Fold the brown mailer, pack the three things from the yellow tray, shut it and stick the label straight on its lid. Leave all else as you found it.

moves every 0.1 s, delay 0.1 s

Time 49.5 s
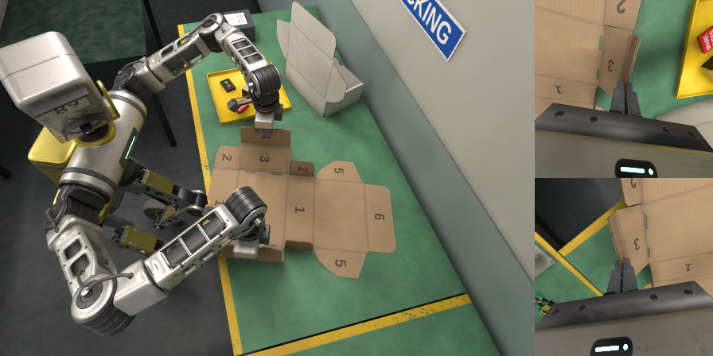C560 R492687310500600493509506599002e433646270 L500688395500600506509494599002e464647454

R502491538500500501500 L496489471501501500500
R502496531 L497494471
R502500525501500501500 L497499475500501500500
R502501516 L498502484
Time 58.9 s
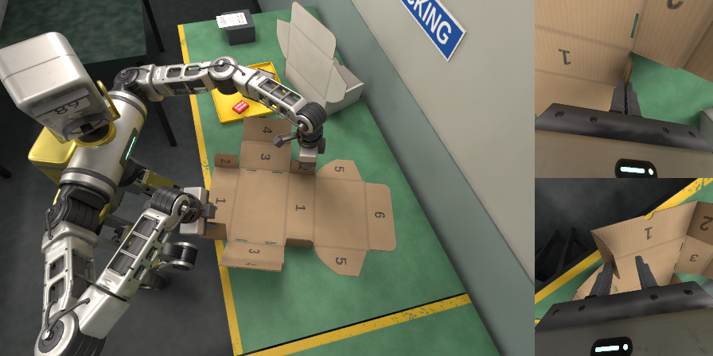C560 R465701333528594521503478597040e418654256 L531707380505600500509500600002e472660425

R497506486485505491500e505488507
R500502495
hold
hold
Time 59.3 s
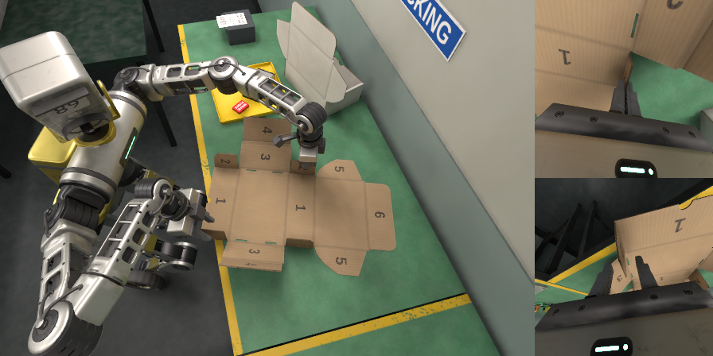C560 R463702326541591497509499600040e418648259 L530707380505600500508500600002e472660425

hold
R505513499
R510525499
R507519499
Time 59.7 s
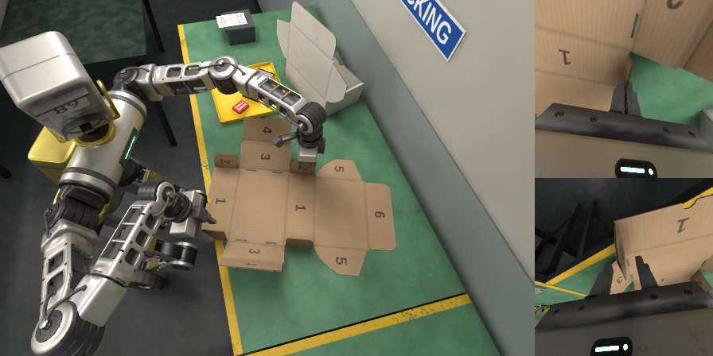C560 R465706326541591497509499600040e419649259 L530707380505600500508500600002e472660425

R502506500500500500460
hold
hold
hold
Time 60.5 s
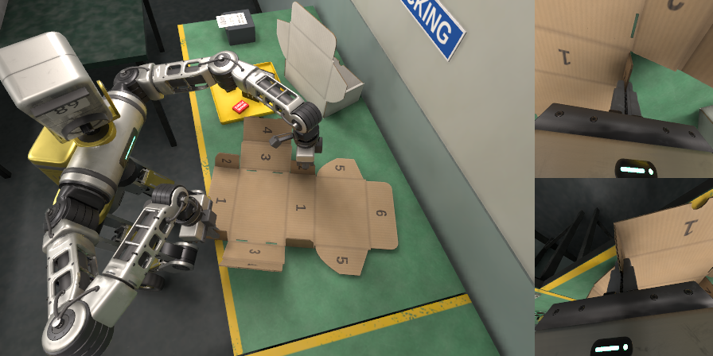C560 R468708325530595498508499600002e422651260 L530706380514599499508499600002e472659429

R514495499502500534500 L488494501498500478500
R515497499503500536500e535502528 L486495501498500477500
R516499499503500537500e538507534 L486496501498501476500
R516501499503500536500e539514537 L486498501497501476500e490489522
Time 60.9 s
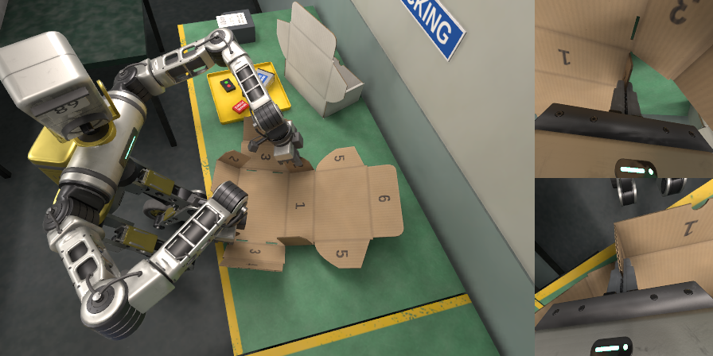C560 R474706325478598502508500600002e435651269 L524703381547588497507499600002e469653446

R515503499503501534500e537519540 L486499501498501478500
R512504499502501528500e530518538 L488500501499500482500
R507503500501500515500e516511523 L493501500499500491500
R502500500501500504538
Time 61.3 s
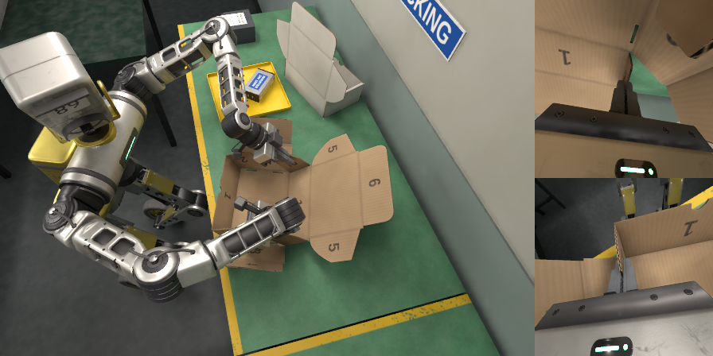C560 R480708324437577505508500600002e450658286 L519702381572569495508500600002e465649453

hold
hold
hold
R507501499499500497500
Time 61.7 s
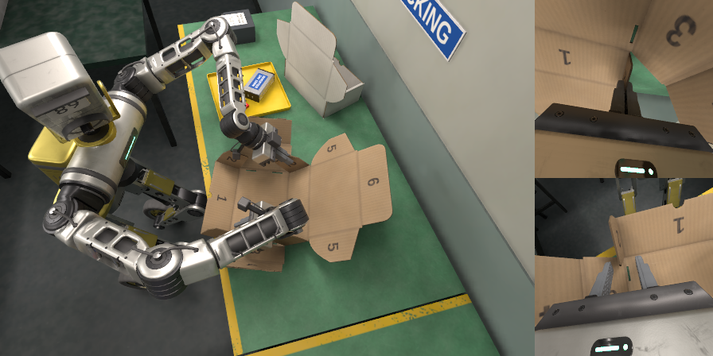C560 R480707324436577506508499600040e451659288 L519702381572570494508500600002e465649454

R527501498499500490500
R545500497499500484500
R551500495498500482500
R548500495498500483500e509497526
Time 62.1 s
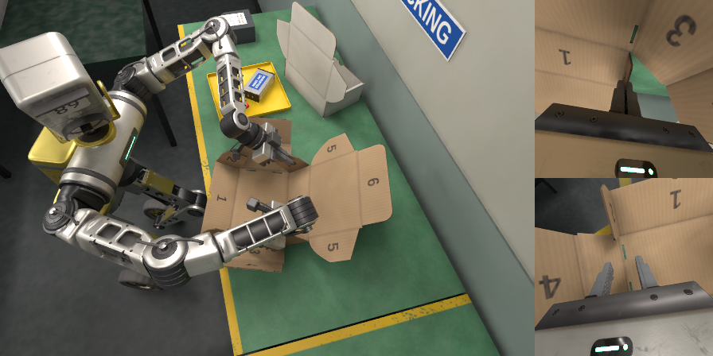C560 R493707323450586505508499600040e454659292 L519702381571570494508500600002e465649454

R536500497499500487500
R522499498499500492500
R510500499499500496500
R503500500500500498460
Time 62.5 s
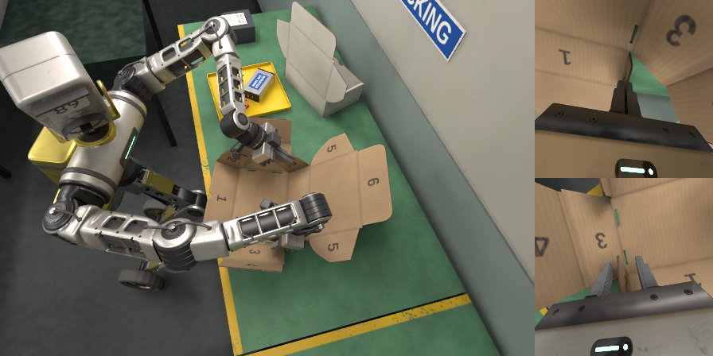C560 R507707322464593503508500600040e457659301 L519702381571570494508500600002e465649454

hold
hold
hold
L500502499500500499538
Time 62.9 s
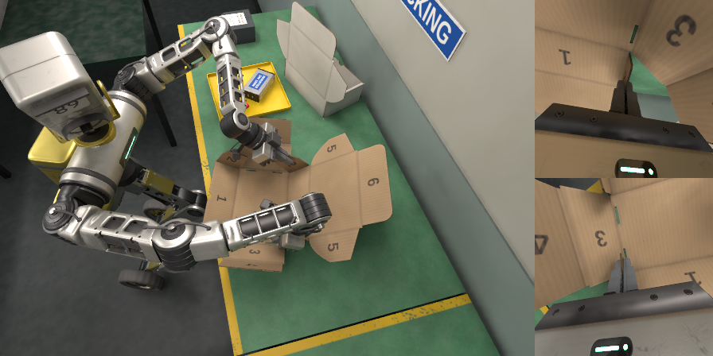C560 R507707322465594503508500600002e457658301 L519702381571570494508500600002e465649454

hold
L501501500
L501499500500500500500
L493497501500500502500
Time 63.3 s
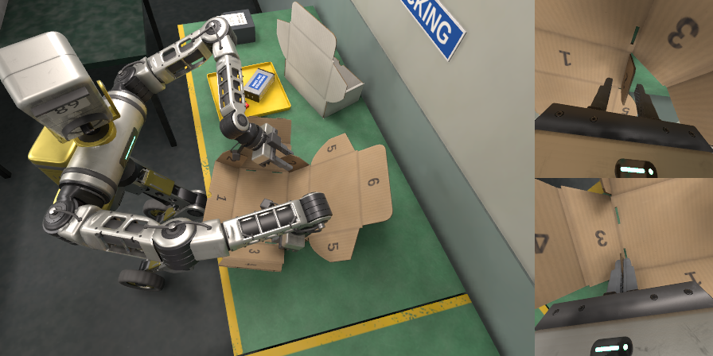C560 R507707322464593503508500600002e457659302 L519702381572569494508500600040e465650453

L469491502501500505500
L448489504501500508500
L439497505501500510500
L437506506501500512500
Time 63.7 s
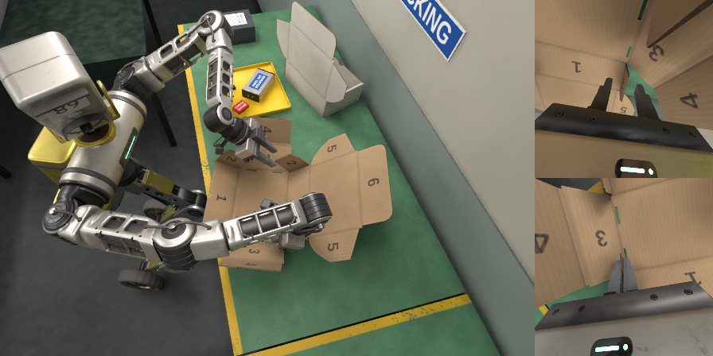C560 R507707322464593503508499600002e457659302 L503699382566575494508500600040e463646456

L436510506501500512500e495492501
L444511505501500510500e496491498
L468507503501500506500e498495497
hold
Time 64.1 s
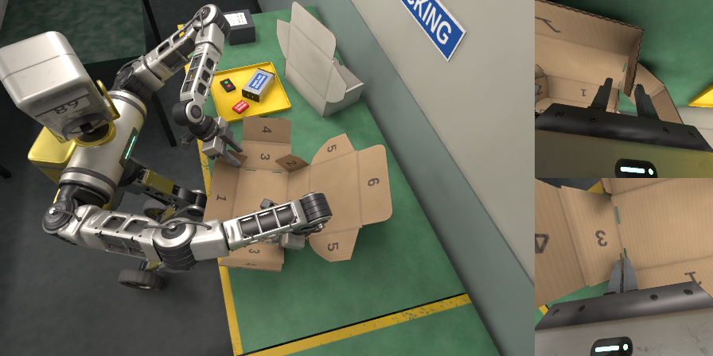C560 R507707322464593503508499600002e457659302 L478703384554584495509500600040e461643457

hold
hold
L500514500500500497500
L501525500499499495500
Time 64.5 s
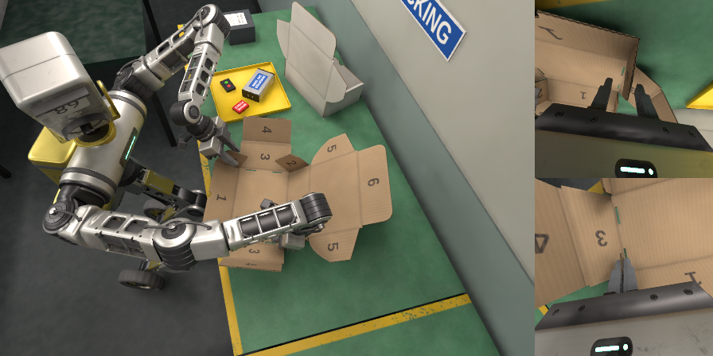C560 R507707322464593503508499600002e457659302 L478704384554584495508500600040e461642457

L501518500499500496500
L500506500500500499460
hold
L500500500500500500500
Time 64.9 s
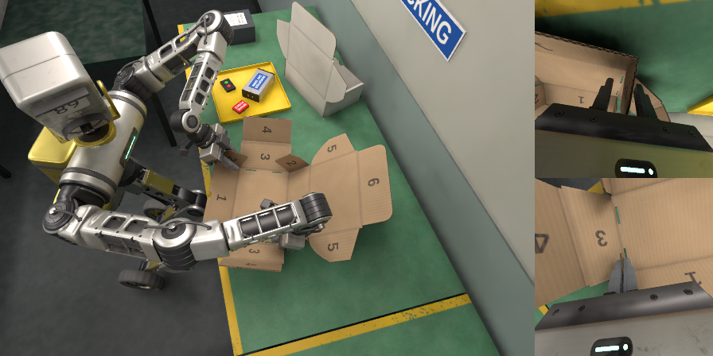C560 R507707322464593503508499600002e457659302 L478710384557582495508500600021e463645454

hold
L501500500500500501500
L504500500501500510500
R501501501500500498500 L507501500502500520500
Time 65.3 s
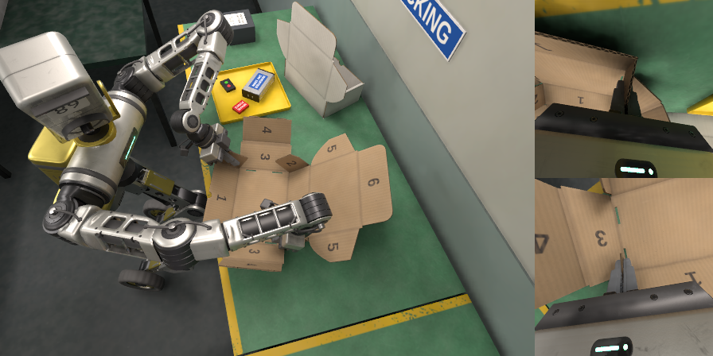C560 R507707322464593503508500600002e457659302 L478710385555583496508500600002e463645455

R498502502498501494500 L510502499502499528500
R494503503496503488500 L510504499503499533500
R492506504494506483500 L510505499503500534500
R492508506493508479500 L510507498503500533500
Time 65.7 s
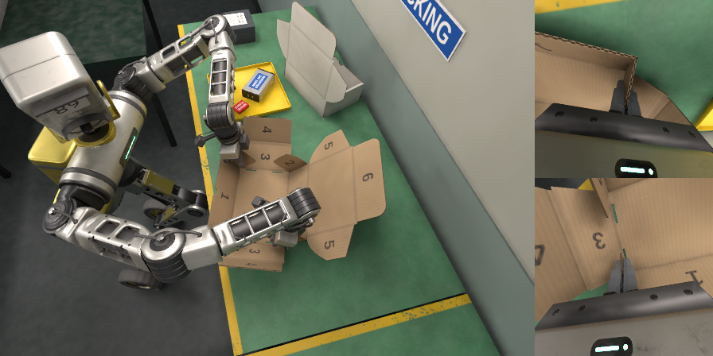C560 R505708323477597500512503599002e454655295 L482711384513599499508500600002e464650457

R492510507492511476500e479480475 L509508498503500531500
R493511507492512475500e481480483 L507509499503499529500
R494512506494510474500 L505508499502499524500
R495512504496506474500 L504507499502500519500
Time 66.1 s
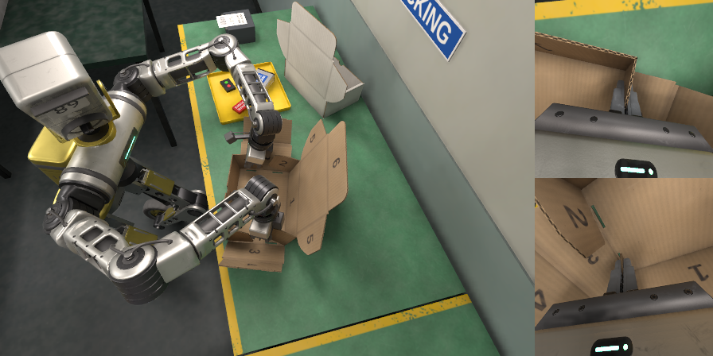C560 R502712326514598488531507595002e444647283 L486713384467594502508500600002e470659448

R495511503498503479500 L501505499501500510500
R497509502499500486500 L500504500
R498505502500499493500
L500503500500500500538
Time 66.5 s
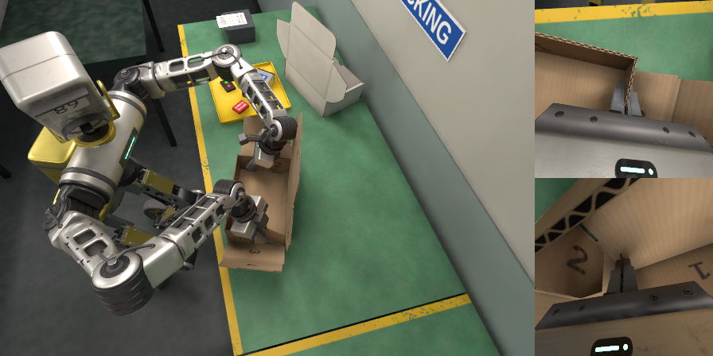C560 R501716326540590484536500593002e439644279 L486714384455589504508500600002e472663442

hold
hold
hold
L500500501500500499500
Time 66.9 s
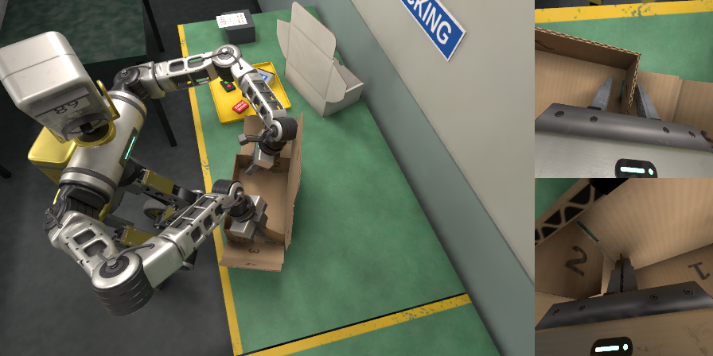C560 R501716327541590484535500594002e439644279 L486714384455589503508500600040e472664442

L502489501500500493500
L504475500499499485500
L504468499499499481500
L505469500499500481500e489472511
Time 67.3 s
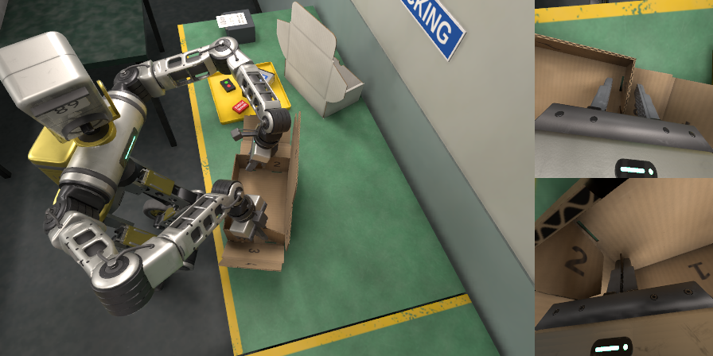C560 R501716327541590485535500594002e439644278 L487707384469595502508500600040e471659445

L503480500499500488500
L501493500
hold
hold
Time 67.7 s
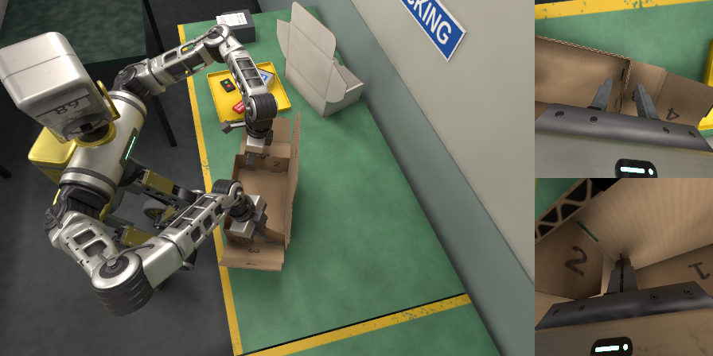C560 R500716327541590485535500594002e439644278 L488701384483599501508500600040e467652448

L510482517495500494480
L520464534490500488500
L523458542488500485500
L521462542487500486520
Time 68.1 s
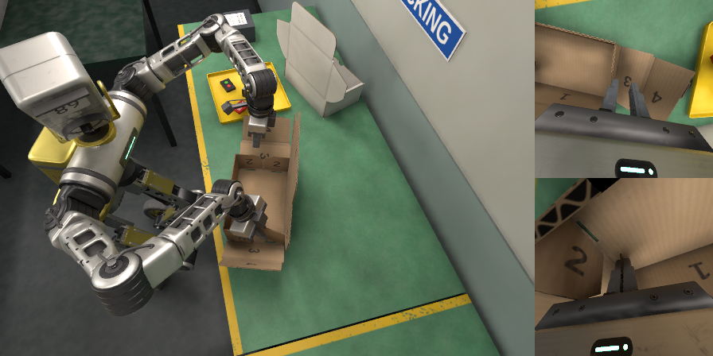C560 R500716327541590485535500594002e439644278 L494691393494599491508509599020e464650457

L519475546480500492500e472513552
L516492550472501498522e469529555
L514509548468502501500e466539551
L512521541467503502500e468541540
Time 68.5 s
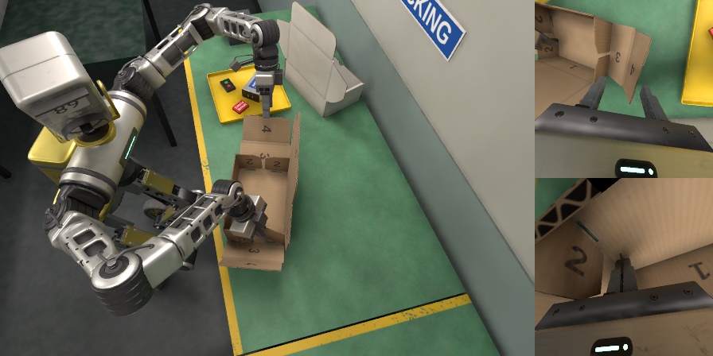C560 R500716327541590485535500594002e439644278 L502682414504591458511542590060e452656480

L509537521470503502500e477538526
L505549498475502501500e485532515
L500543472484501500500
L496528454491501498500
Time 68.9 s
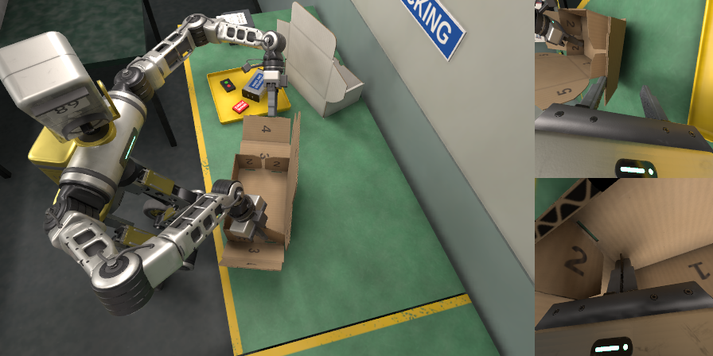C560 R500716327540590485535500594002e439644278 L505699419500565424512575565060e441672493

L493516441496501497500
L492509441499500497500
L493498455502500498500
L496489472504500499500e513486488
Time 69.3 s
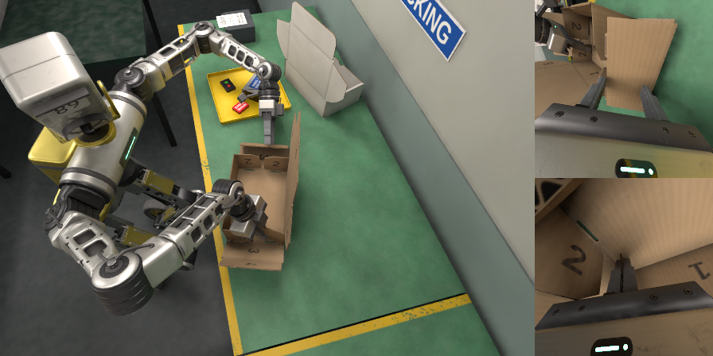C560 R500716326540590484536501593002e439644279 L502705397502561421515578561061e447676489

L497487476e512488489
L499489479502500500500
L499491480505499500500
L499494478509498499500
